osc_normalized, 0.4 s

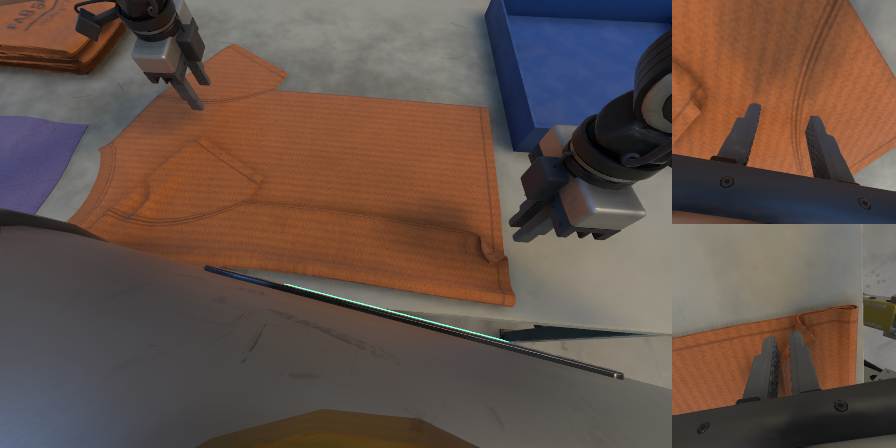R 303 -187 887, -11 -2 -99, -98 -17 11, 12. L 447 354 866, 12 2 -99, 98 17 12, 44. Base. Head 14 66. Camera 98 15 1228, 40 10 -91, 25 -97 0

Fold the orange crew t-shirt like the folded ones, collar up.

[-0.024, 0.020, -0.005, -0.007, -0.031, -0.111, 0.06, 0.000, 0.000, 0.000, 0.000, 0.000, 0.000, 0.19, 0.000, 0.000, 0.000, 0.000, 0.000]
